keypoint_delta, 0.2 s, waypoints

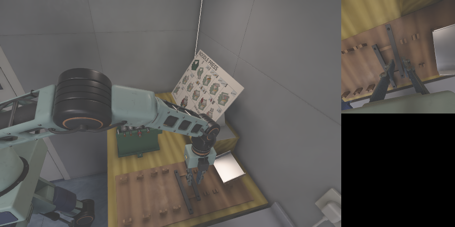R 121 651 407, 0 100 -1, 98 0 21, 26. Base. Camera 700, 3 62 79, 100 -4 0

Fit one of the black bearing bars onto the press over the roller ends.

R500506500500500500500500500 B500500500
